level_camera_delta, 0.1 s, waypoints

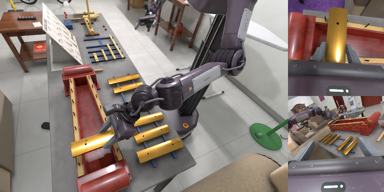R 48 393 972, -24 7 -97, -91 33 25, 110. L -81 489 240, -56 79 -25, -42 -1 91, 50. Base. Camera 1345, 8 73 68, 99 -11 0

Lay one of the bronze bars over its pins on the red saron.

R500500501500500500500 L491498465499495499490 B500500500
